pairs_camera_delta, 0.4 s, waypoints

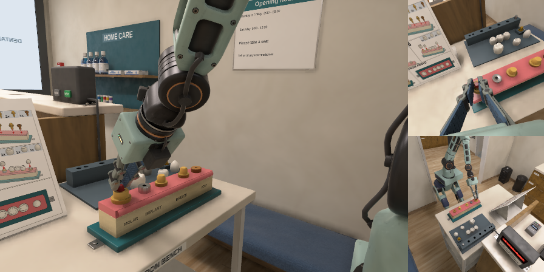R -167 87 515, -50 58 64, 73 -12 67, 13. Camera 315, 4 -98 -20

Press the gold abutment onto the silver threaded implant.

position x=+0 y=+1 z=+0 rotation rx=+0.0 ry=+0.0 rz=-0.1 grip=+13
